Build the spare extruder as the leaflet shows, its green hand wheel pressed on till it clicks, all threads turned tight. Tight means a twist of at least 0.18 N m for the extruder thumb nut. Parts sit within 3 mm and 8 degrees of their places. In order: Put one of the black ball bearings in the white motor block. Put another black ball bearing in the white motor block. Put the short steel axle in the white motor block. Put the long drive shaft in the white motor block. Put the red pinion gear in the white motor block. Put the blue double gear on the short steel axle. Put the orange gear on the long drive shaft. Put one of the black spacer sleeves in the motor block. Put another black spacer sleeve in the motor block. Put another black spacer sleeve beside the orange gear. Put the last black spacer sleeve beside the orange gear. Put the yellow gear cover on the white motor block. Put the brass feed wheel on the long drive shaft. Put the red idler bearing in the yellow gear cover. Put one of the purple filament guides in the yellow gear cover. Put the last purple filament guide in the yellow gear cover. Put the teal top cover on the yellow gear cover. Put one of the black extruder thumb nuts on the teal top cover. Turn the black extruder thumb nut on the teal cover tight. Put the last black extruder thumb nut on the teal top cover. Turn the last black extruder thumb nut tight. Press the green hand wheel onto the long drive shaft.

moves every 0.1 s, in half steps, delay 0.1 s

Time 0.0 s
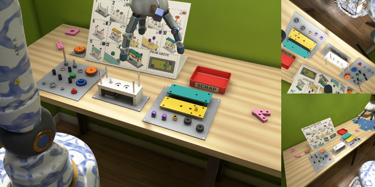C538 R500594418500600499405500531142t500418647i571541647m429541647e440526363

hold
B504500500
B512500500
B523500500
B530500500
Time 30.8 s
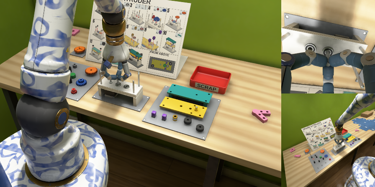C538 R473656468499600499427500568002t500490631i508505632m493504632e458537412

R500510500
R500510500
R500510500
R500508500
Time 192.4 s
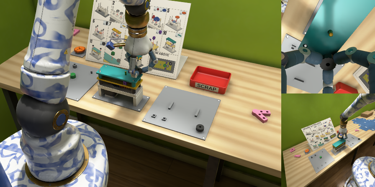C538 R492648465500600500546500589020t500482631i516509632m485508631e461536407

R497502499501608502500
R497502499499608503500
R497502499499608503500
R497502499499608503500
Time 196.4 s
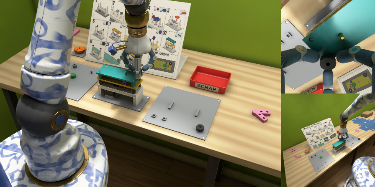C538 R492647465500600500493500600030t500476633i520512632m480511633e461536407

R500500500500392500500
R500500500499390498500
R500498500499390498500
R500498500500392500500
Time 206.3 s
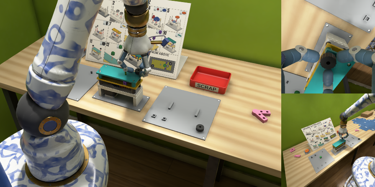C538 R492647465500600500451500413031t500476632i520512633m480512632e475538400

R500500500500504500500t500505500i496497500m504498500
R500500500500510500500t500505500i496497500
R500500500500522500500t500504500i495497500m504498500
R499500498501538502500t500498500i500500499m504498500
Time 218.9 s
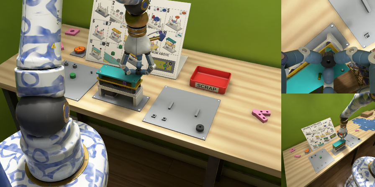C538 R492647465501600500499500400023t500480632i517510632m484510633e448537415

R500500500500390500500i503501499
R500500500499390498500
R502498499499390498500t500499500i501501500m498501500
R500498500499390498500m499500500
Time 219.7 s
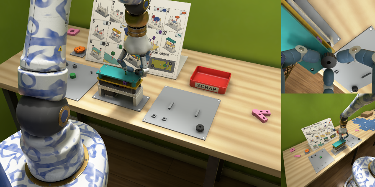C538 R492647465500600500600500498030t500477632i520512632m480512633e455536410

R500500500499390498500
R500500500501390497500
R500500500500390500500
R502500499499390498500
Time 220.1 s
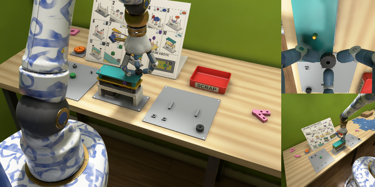C538 R492647465501600500572499569031t500476633i520512633m480512633e458535408

R500500500499392498500
R500500500499392498500
R500498500499392498500
R500500500499392498500
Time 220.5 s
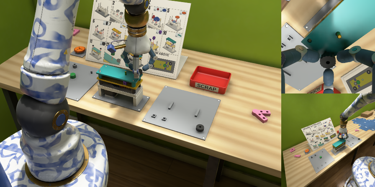C538 R492647465501600500502500600031t500476633i520512633m480512633e461535407

R500500500499390498500
R500500500498390501500
R500500500498390501500
R500500500499390498500
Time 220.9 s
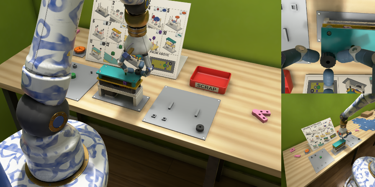C538 R492647465500600500431500572031t500476633i520512633m480512633e464536405

R500498500501392497500
R500498500499392498500
R502500499499392498500
R500500500500390500500
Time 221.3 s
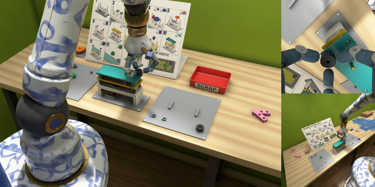C538 R492647465500600500400500503031t500476633i520512633m480512633e468536403

R499500498500392500500e527506486
R500500500499392498500
R502500499499398498500
R500500500500434500500
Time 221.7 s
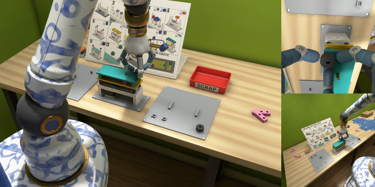C538 R492647465500600500427500431031t500476633i520512633m480512633e472537401

R500500500500474500500
hold
hold
R499500498500506500500t500505500i496497500m504497500
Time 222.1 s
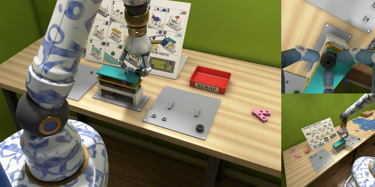C538 R492647465500600500451500413031t500476633i520512633m480512633e474538400

R499502498500510500500
R498502501500522500500t500505500i496497500m504497500
R498500501501536502500t500501500i496498500m504497500
R500500500501564502500t500499500i499500500m500499500
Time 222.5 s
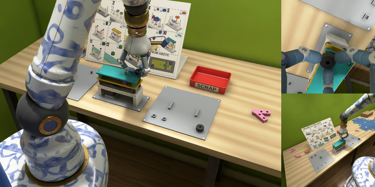C538 R492647465500600500444500417023t500481633i517510633m483510633e474537400

R500500500500588500500t500502498i494498497m504497497
R500500500500600500500t500506495i490495493m509495493
R500500500501600502500t500509494i487494491m512493491
R500498500501602502500
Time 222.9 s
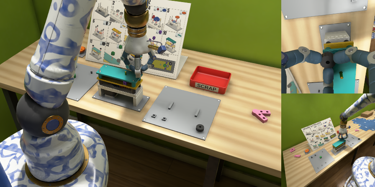C538 R492647465500600500408500460020t500481632i516508632m485509632e470537402

R500498500500604500500t500508496i489494492
R500498500500602500500
R500498500501602502500
R500498500501602502500
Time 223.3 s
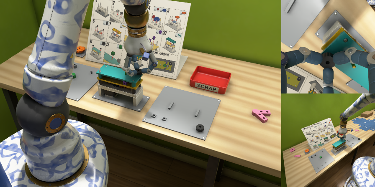C538 R492647465501600500405500531019t500482632i515508632m485509632e467536404

R500498500501600502500
R500498500500588500500
R500498500500574500500
R500498500501568502500
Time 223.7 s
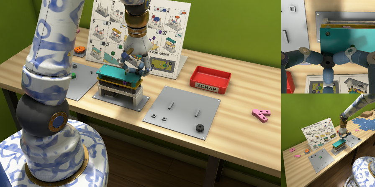C538 R492647465500600500447500585019t500482632i515509632m485509632e464536405

R500498500501566502500
R499498498501566502500
R497498499500566500500t500504498i493495495m507495495
R499498498500564500500i492495494m508494494
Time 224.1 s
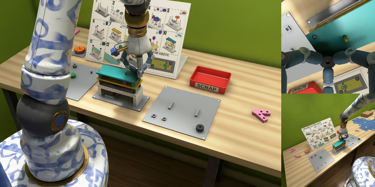C538 R492647465500600500493500600019t500482632i515509632m485509632e462536406

R499498498501564502500t500506497i491494494m509494494
R499498498501566502500t500507496i490494492m511493492
R497500499500566500500i489494492
R497500499500564500500m511492492
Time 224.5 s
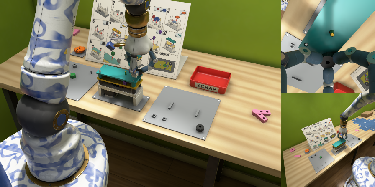C538 R492647465500600500539500592019t500482632i515508632m485509632e460535407

R497498499501564502500
R497498499501566502500
R497500499500566500500
R497500499498566501500
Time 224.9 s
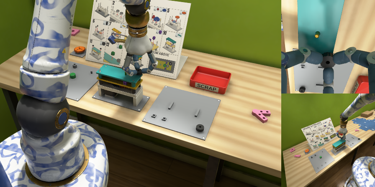C538 R492647465500600500576500565019t500482632i515508632m485509632e458536408

R497500499498566501500
R497500499500566500500
R497500499500566500500
R497500502501566502500m509489492
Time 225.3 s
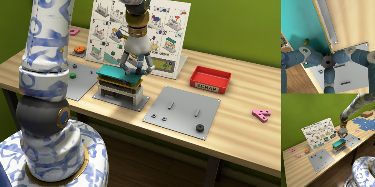C538 R492647465500600500597500523020t500482632i517507632m486511632e456536410

R498500501501562502500i486497491m508487491
R498500501500548500500
R497502499500532500500
R497502499500524500500i486499492m508486491
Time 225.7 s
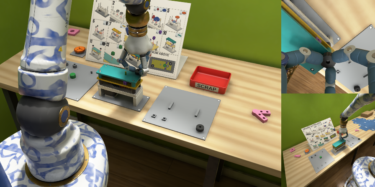C538 R492647465500600500598500481020t500482631i517505632m487512632e454536411

R497502499500522500500
R498502501500522500500i485500492m508485491
R498502501500522500500
R497502499500522500500
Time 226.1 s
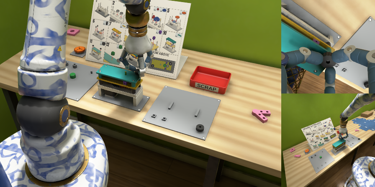C538 R492647465500600500594500465019t500482631i517505632m486512632e454536411

R496502500500522500500
R496502500500522500500
R496502500500522500500
R497502499500522500500i485500492m508485491
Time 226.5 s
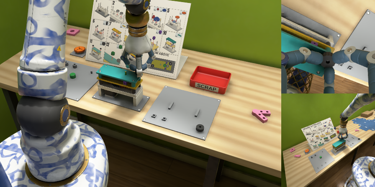C538 R492647465500600500587500451019t500482632i516507632m486511632e453536411

R497502499498526501500
R500500500500496500500
hold
R497500499
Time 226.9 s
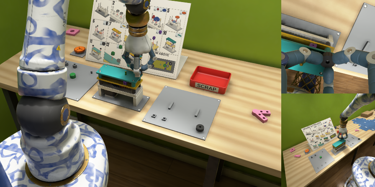C538 R493647465500600500582500443019t500482632i514508632m484509632e452536412

Ri489497492m510488490
hold
R497500499500500500500i488495492m512487489
R495502499500502500500t500509495i488495491m513487488
R495504499498506501500
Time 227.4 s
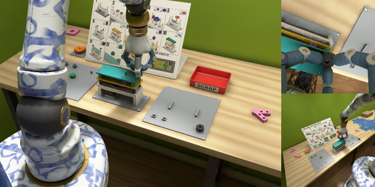C538 R493647465500600501584500445019t500482632i513509632m484508633e453536412

R495504499498510501500i487494491
R495504499500512500500
R496504500500514500500
R496504500498514501500
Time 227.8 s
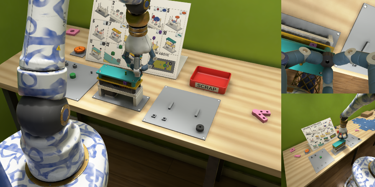C538 R493647465500600500580500440019t500482632i514509632m484508632e452536412

R496504500498510501500
R500500500500496500500
hold
hold
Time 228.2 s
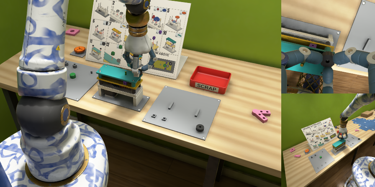C538 R493647465500600500577500436019t500482632i515509632m485508632e452536412

hold
R498500501
Rt500505497i492497495m507493494
R498502501t500501500i499500500m501499500
R498504501t500499500i501500500m499500500
Rt500498500i502501500m498501500
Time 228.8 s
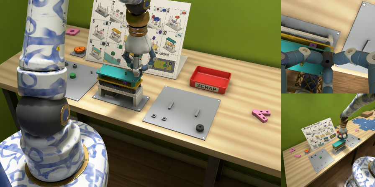C538 R493647465500600500578500437019t500481632i514509632m484508632e452536412

R500498500t500497500i502501500m497501500
R500482500t500496500i503502500m497501500
R509468492500494500500t500492500i508504500m493504500
R529462474500484500500t500491500i509505500m492506500
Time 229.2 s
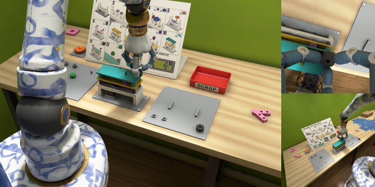C538 R492646465500600500578500437024t500479632i516510632m482509632e452536411

R551478456500472500500i508504501
R568502442500460500500t500497500
R577526434499452498500
R579540433499450498500
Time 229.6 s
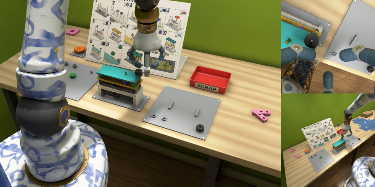C538 R501641457500600500588500453042t500470632i525514632m475514632e455534406

R577546434499450498500
R577550434499450498500
R575550435499450498500
R574550436499450498500
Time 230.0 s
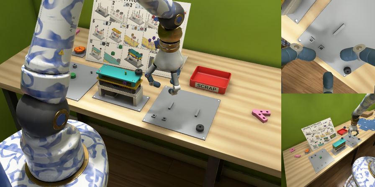C538 R518651443500600500599500487043t500470632i525515633m474515632e465537407

R574550436499450498500
R575548435501450497500
R568544442501456497500
R554538454499468498500
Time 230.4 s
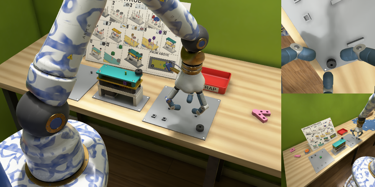C538 R533661430500600500597500522043t500470632i525515633m474515632e479542406

R537534469499480498500
R519528484
R504520495500498500500
hold
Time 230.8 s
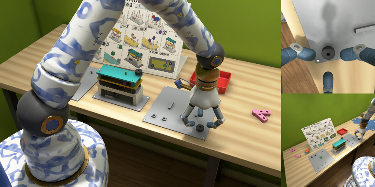C538 R541669422500600500592500538043t500470632i525515633m474515632e487547404

hold
hold
R500508500t500503500i498499500m502499500
R503516501t500506500i496498500m504498500
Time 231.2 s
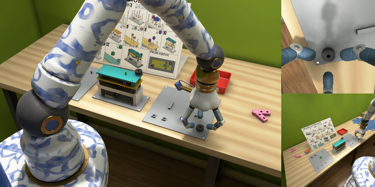C538 R541670423500600500592500538043t500470632i525515633m474515632e488547404

R503522501
R503520501t500504500i496498500m504498500
R500516500t500503500i496498500m504498500
R500510500i496497500m504498500
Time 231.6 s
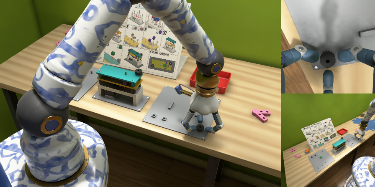C538 R542674423500600500592500538033t500476632i521512633m478513632e490550405

R500506500t500503500i496497500m504497500
Rt500503500i496497500m504497500
Rt500503500i496498500m504497500
Rt500503500i495498500m504498500
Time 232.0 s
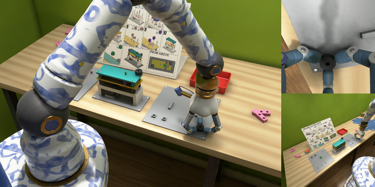C538 R542675423500600500592500538024t500479632i517509633m483510632e491550406

Rt500499500i499500500m501500500
Rt500502498i496498497m504498497
Rt500504497i493496495m507496495
Rt500506496i491495493m509495494
Ri492495495
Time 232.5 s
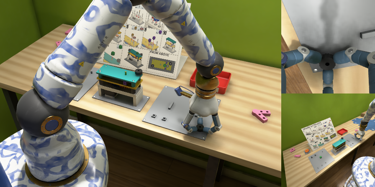C538 R542675423500600500592500538021t500480632i515509632m484509632e491550406

hold
R500496500
R500486500t500505498
R498472501499496498500
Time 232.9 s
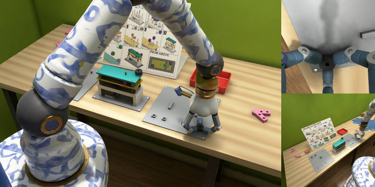C538 R542675423500600500592500538020t500481631i515508632m485508632e491550406

R485454506499480498500
R468444517500458500500
R451446527500434500500
R439454534500418500500
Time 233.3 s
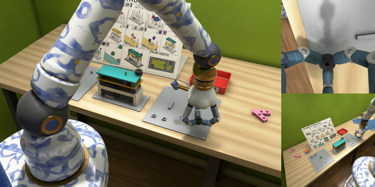C538 R539667424501600500586499551020t500481632i515508632m485508632e485545403

R432460538498410501500
R430464539498408501500
R430468539498408501500
R427468538498406501500
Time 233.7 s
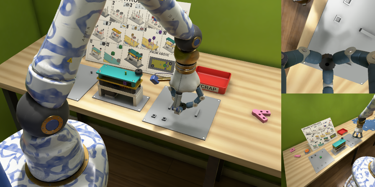C538 R525658432501600500540500592020t500481632i515508632m485508632e476538399

R426468539498406501500
R428470540500408500500
R428472540500408500500
R428472540498408501500
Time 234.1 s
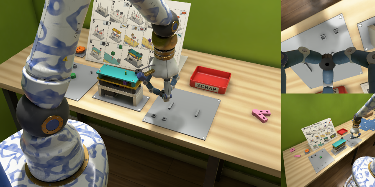C538 R510652440501600500474500597020t500481632i515508632m485508632e468534396

R427472541498408501500
R427472541500408500500
R427472541500408500500
R427474541498408501500t500505497m507495495
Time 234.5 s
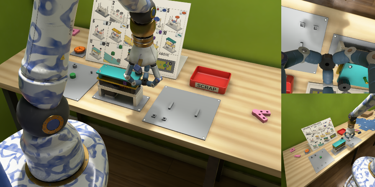C538 R495646448501600500420501560020t500481632i515508632m485508632e462531394

R427478541498408501500
R425478542500408500500
R424480540500408500500
R424484540498408501500
